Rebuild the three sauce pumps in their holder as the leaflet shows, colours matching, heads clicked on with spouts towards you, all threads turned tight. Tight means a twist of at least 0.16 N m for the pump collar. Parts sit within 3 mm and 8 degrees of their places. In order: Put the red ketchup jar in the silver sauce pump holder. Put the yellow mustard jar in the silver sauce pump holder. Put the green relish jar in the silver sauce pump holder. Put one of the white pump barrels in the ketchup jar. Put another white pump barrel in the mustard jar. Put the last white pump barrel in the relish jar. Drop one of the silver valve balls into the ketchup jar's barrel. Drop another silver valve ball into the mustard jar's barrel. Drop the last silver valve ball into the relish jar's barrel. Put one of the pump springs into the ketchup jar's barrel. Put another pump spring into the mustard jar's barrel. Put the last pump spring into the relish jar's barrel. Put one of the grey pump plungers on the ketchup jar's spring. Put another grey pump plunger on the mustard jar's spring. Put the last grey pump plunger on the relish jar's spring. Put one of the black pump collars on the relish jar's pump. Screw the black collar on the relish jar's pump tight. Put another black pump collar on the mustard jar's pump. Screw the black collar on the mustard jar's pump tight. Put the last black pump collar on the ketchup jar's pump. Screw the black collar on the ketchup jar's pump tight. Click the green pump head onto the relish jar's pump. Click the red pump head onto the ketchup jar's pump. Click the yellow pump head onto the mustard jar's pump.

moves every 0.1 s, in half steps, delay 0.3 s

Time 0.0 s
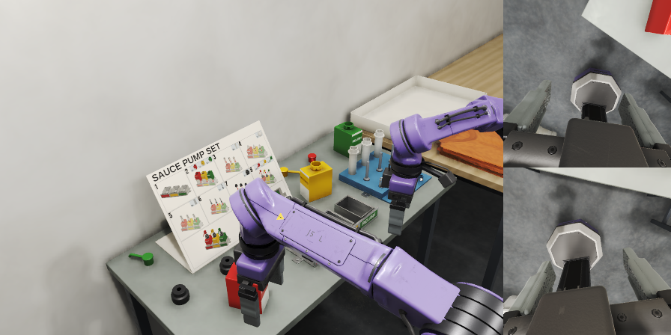C533 R573673456500600500544500590094e647630493 L493665394500600500544500590094e555616337

hold
R500496500 L500496500
R500484500e500484500 L500484500e500484500
R500468500e500466500 L500468500e500466500
R500450500e500450500 L500450500e500452500
R501438499e500444497 L501438499e501448501
R501436499e501444496 L501436499e501448501
R500444500e501448499 L500444500e501450501
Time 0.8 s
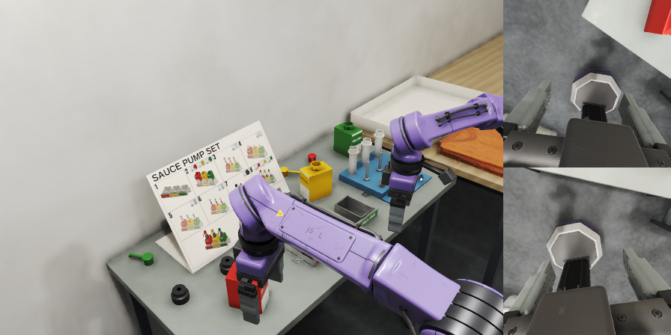C533 R572669456500600500544500590094e647625493 L493661394500600500544500590094e555611337

R500450500e500450500 L500450500e500450500
R500452500e500450500 L500452500e500450500
R500450500e500450500 L500450500e500450500
R500450500e500450500 L500450500e500450500
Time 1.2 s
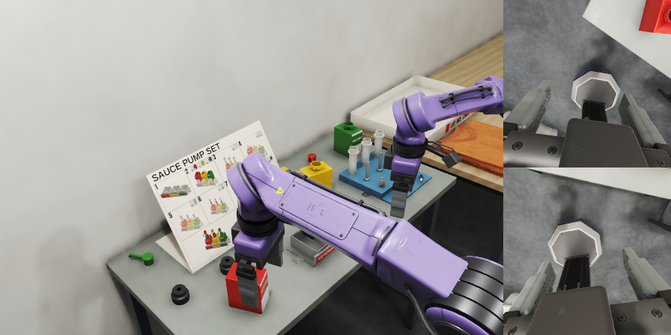C533 R573658456500600500544500590094e647616493 L493650394500600500544500590094e555602337

R500454500e499452501 L500454500e499450499
R500464500e499456504 L500464500e500450497
R500478500e499472504 L500478500e500466497
hold
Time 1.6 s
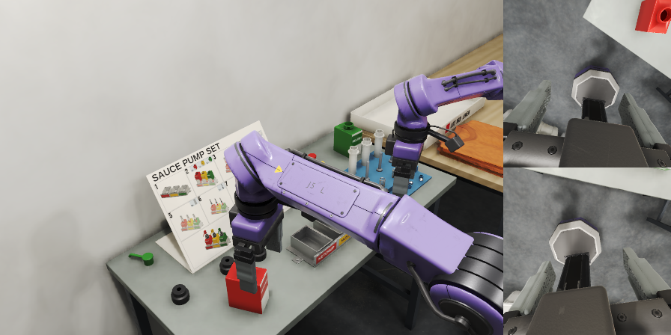C533 R572649456500600500544500590094e647607493 L493641394500600500544500590094e555593337

hold
hold
B500500498
B500500490
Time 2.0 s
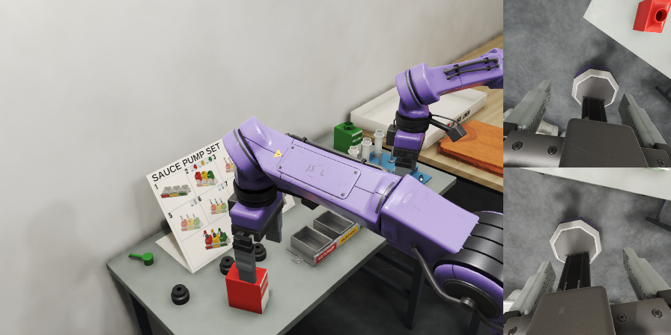C533 R573646456500600500544500590094e647603493 L493638394500600500544500590094e555589337

B500500476
B500500462
R504500504 L503500505 B500500450
B500500440
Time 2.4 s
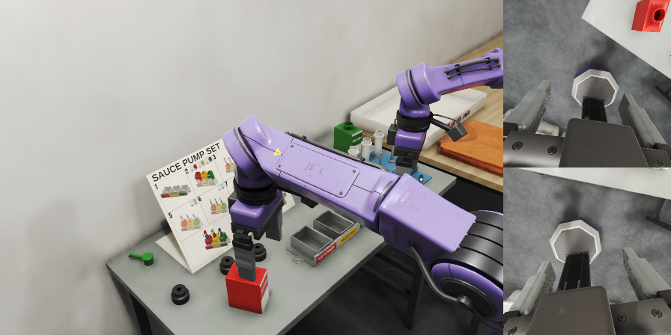C533 R575646458500600500547500588094e650603493 L494638398500600500547500588094e553589339

L502500504 B500500431
L501498501 B500500426
L501498501 B500500424
B500500424
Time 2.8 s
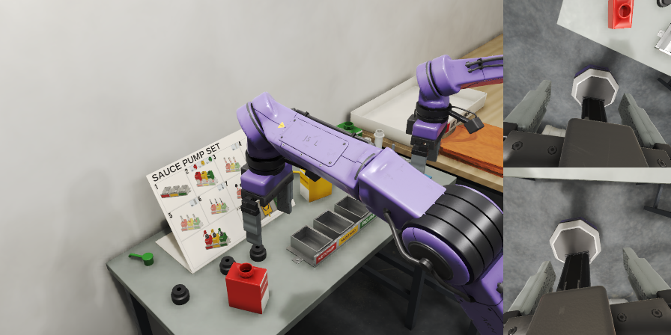C533 R591646468500600500561500579094e671603489 L500638423500600500561500579094e549589354

B500500427
B500500432
B500500441
B500500451
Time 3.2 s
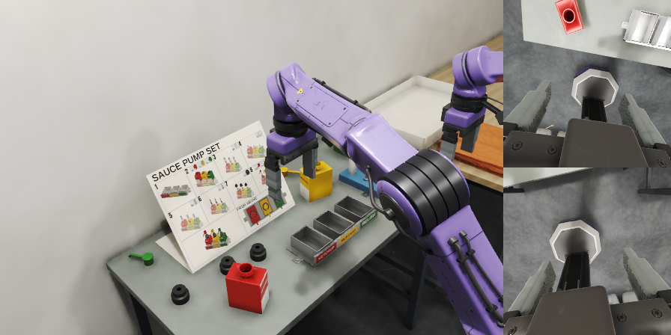C533 R613646476500600500577500563094e696603479 L515638453500600500577500563094e547589375

L497500497 B500500463
B500500476
L496500496
R496500499 L496500496 B506500499
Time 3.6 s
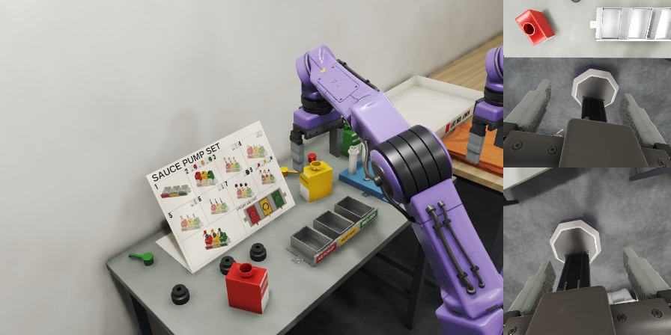C533 R628646479500600500585500552094e709603471 L528638469500600500585500552094e548589387

B517500501
B530500501
B541500501
B551500500
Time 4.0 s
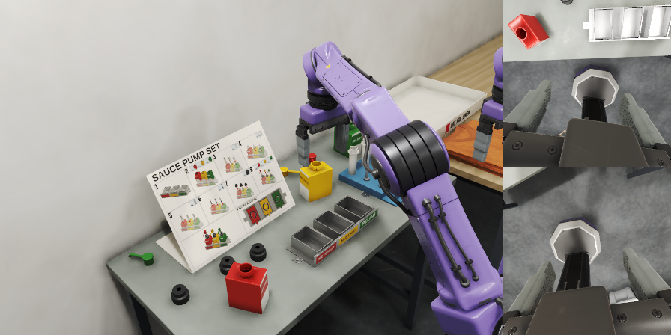C533 R629645480499600501587500549094e711603470 L529637473500600500587500549094e547589393

B558500500
B563500500
B566500500
B566500499
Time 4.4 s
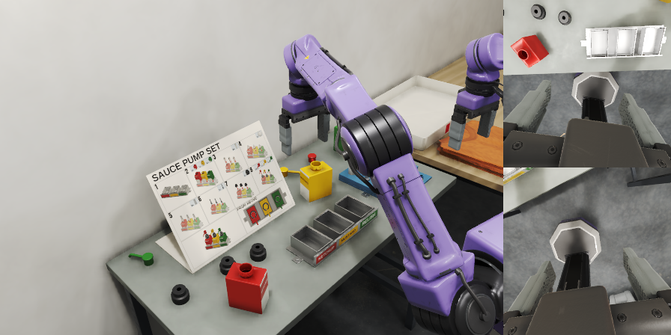C533 R620646496500600500587500550094e704603483 L520638489500600500587500549094e540589405

B564500500
B559500500
B552500500
B542500500
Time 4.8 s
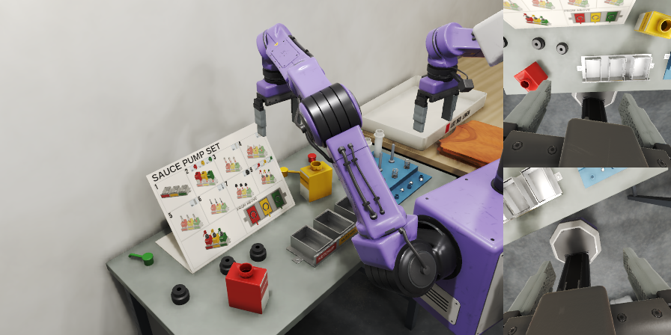C533 R605646524500600500587500550094e687603512 L504638516500600500587500549094e523589434

B531500500
B519500500
B508500501
B501500512
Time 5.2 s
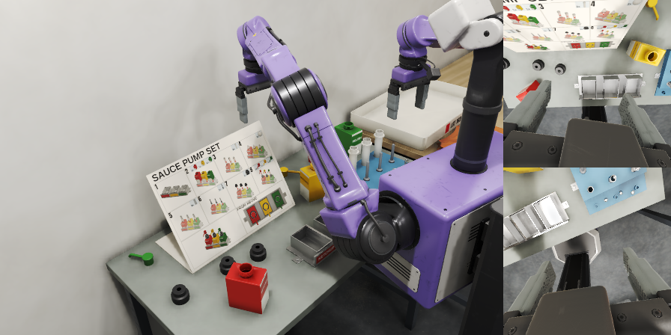C533 R595646540500600500587500550094e678603529 L495638533500600500587500549094e514589451

B499500529
R498498496 L497498495 B500500548
B500500558
R492500500 B500500561
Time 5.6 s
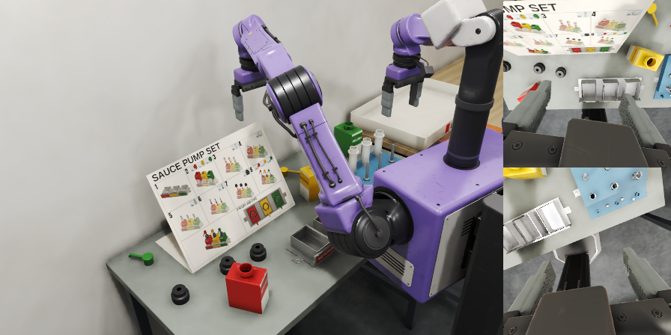C533 R593646541500600500586500551094e676603531 L493638532500600500586500551094e513589452

B500500554
B500500541
B500500522
R504500504
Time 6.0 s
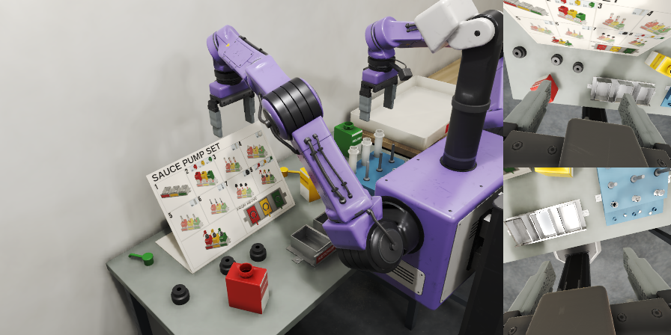C533 R572646537500600500575500566094e656603544 L475638509500600500575500566094e511589433

R503502505 L503500505
hold
hold
hold
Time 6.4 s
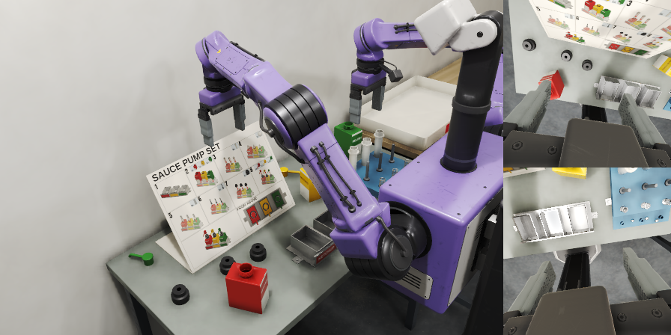C533 R569646536500600500572500569094e652603546 L473638504500600500572500569094e512589430

hold
hold
hold
L503520481500496500497
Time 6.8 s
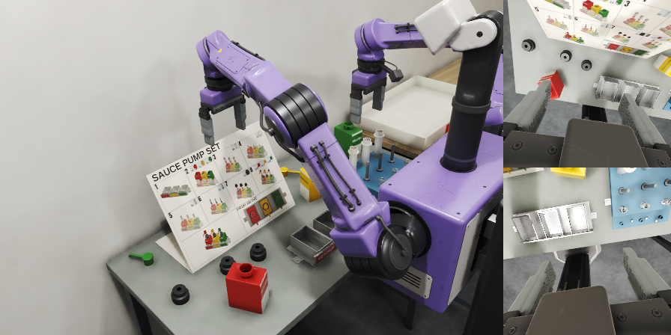C533 R569646536500600500572500569094e652603546 L473638505500600500572500569094e512589430

L506542460500490500500
L509564439500484500500
L511578424500482500496
L512588417500480500500
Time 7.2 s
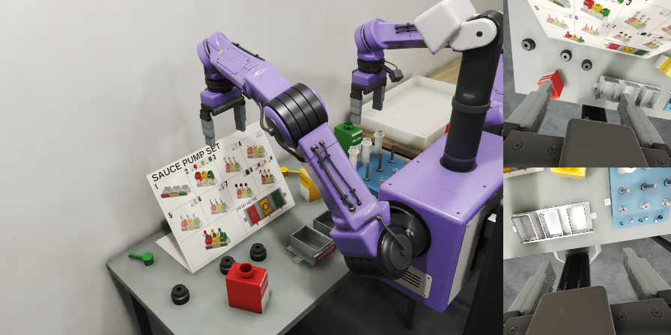C533 R569646537500600500572500569094e652603546 L474640503500600500571500570091e512589429

L512592414500480500496
L514590416500478500500e502490435
L515590414500478500497
L515590414499480499500
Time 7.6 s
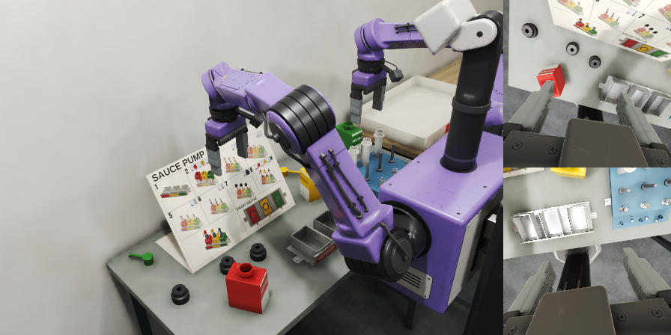C533 R569646536500600500572500569094e652603546 L476656488500600500562500579083e513584415

L514592413499480499500
L512590414499480499500e493506451
L512590414500478500500e450538415
L514588416500480500500e407584376
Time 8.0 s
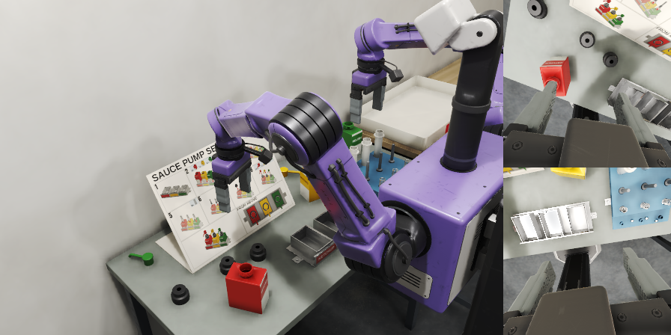C533 R569646536500600500572500569094e652603546 L478672473500600500551500586080e514583405

L514586418500480500500e385632352
L509574433500484500500e399654367
L506558449499486501500e425652392
L501532472e457606437
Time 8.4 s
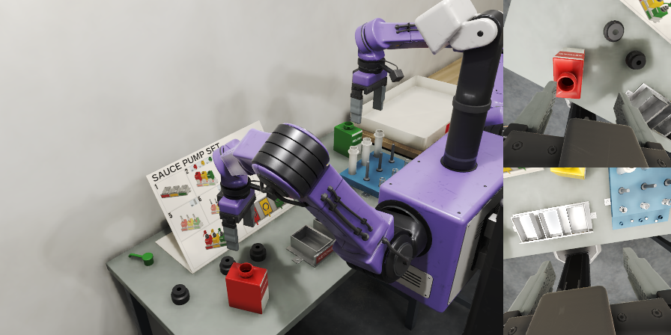C533 R569646536500600500572500569094e652603546 L481688458501600500540500592080e501595386

L501514487499496501500
hold
hold
hold
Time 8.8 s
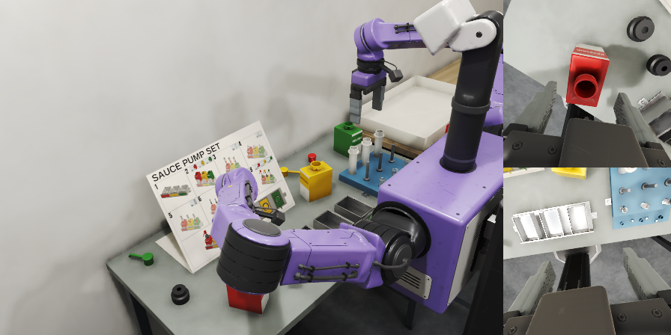C533 R569646536500600500572500569094e652603546 L481696451500600500534500594080e491614372

L499524499
L499548499
L500568497e481522512
L500568500e480524514
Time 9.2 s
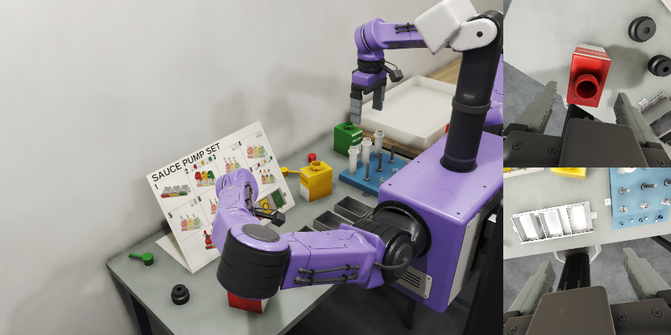C533 R569646536500600500572500569094e652603546 L481697451500600500534500594080e491616371

L500556500e482520514
L500540500e488512511
L500522500e493508505
hold
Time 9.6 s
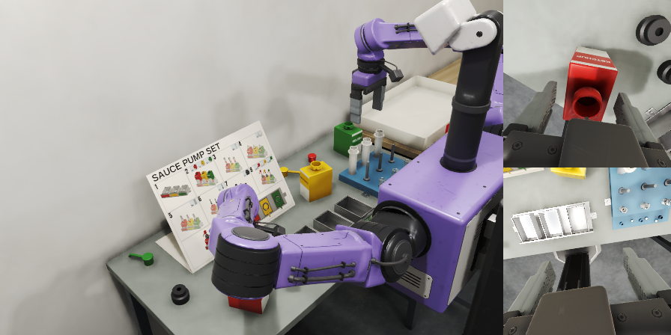C533 R569646536500600500572500569094e652603546 L481707451500600500534500594080e488619373

hold
L500498500500502500475
hold
hold
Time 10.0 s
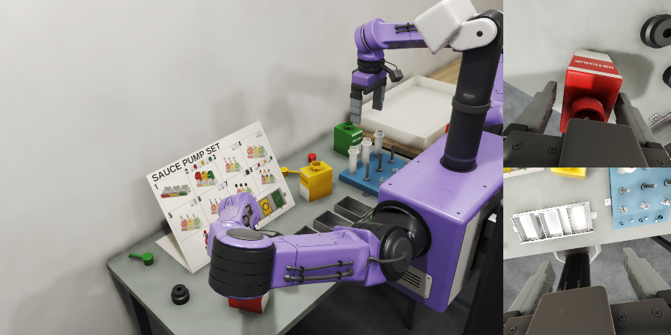C533 R569646536500600500572500569094e652603546 L481711451500600500534500594080e486621375

hold
L501496501
L501474501
L504448504500502500490
L517420517500510500500e518468498
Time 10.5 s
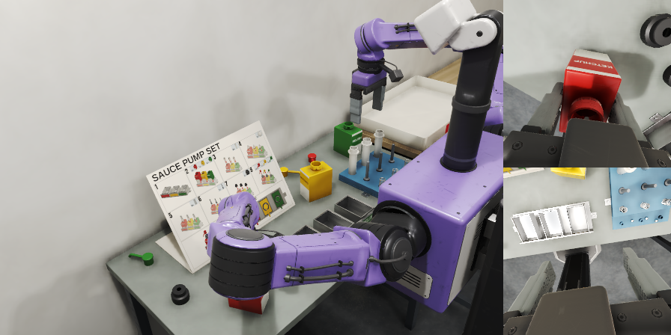C533 R569646536500600500572500569094e652603546 L481711451500600500535500594061e486621375

L533410532500516500495e516456515
L554422554499522501500e510446543
L569444570499524501500e505440572
L581472580500524500500e501442595
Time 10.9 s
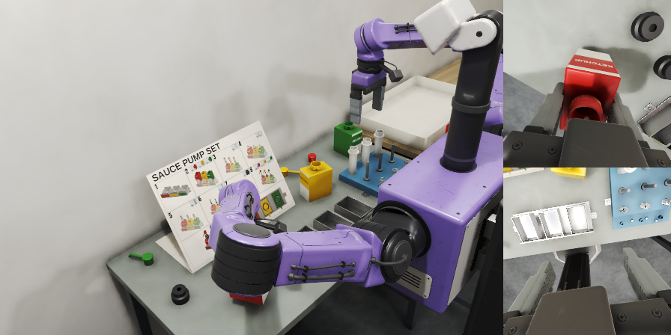C533 R569646536500600500572500569094e652603546 L484700453500600500539500592058e489616375

L586492587501524499500e500452605
L587504589501524499500e501462613
L588512587501524499500e505472617
L588512587501522499500e509478618
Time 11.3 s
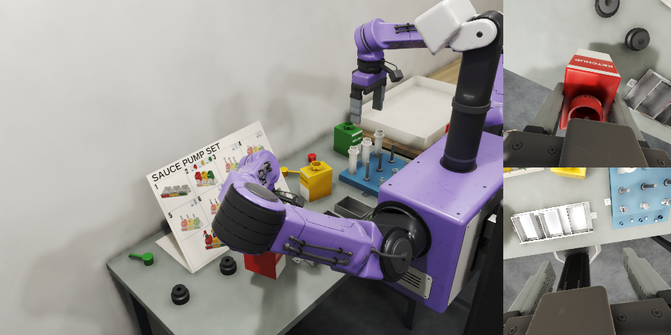C533 R569646536500600500572500569094e652603546 L495692464499600499550501586058e490607385

L588514587503522497500e515486615
L587514589503524497500e519494614
L583514585501524499500e524500608
L571510571501520499500e524504591
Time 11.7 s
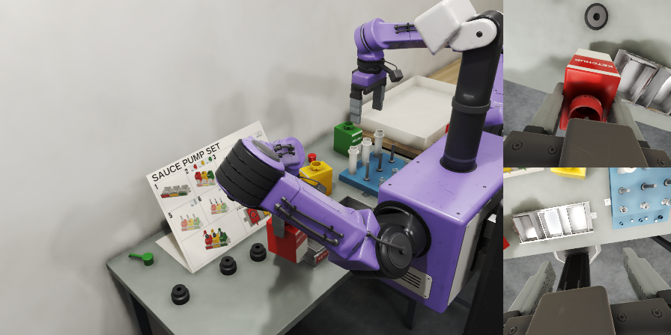C533 R569646536500600500572500569094e652603546 L512694482499600499564501577058e492600411

L554508554501514499500e519506565
L531504531e511506536
hold
hold
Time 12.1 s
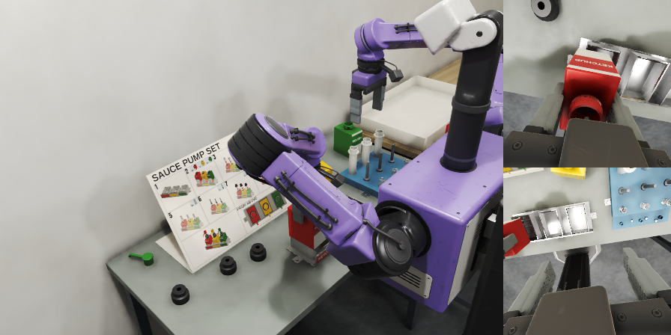C533 R569646537500600500572500569094e652603546 L525696495500600499573501568058e496600428

hold
hold
L497508500500502500500
L496516502
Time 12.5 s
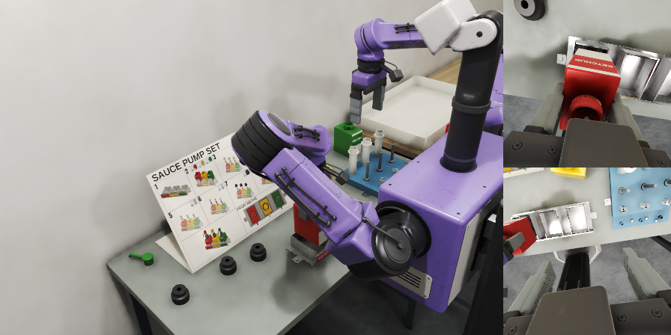C533 R569646536500600500572500569094e652603546 L527696496500600500574500568058e497601430

L497526500
L497530500
L500532500
L499536499
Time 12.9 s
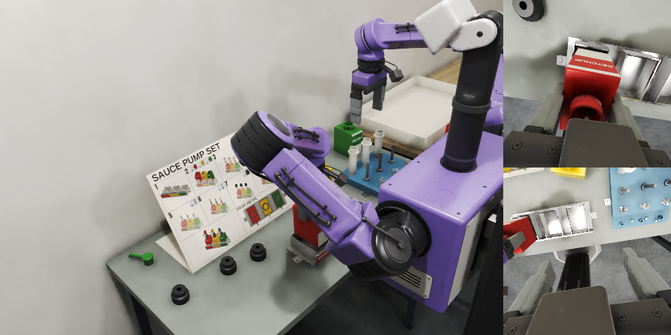C533 R569646536500600500572500569094e652603546 L527698497500600500574500567058e496601430

L499548499499500501500
L499560499e496522526
L500568497
L496502507499500499500
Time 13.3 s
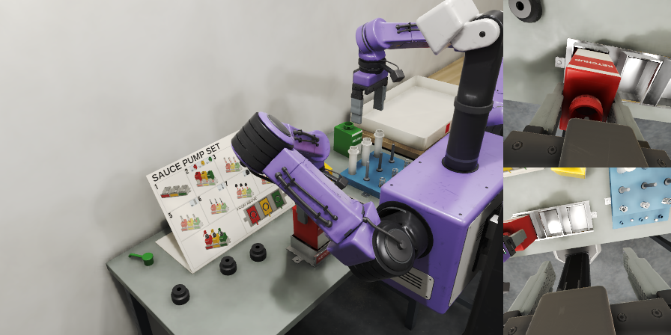C533 R570645535499600500572500569094e652603546 L527700497501600502574498567058e496602431

L496502507497500500500
L496502507
hold
hold
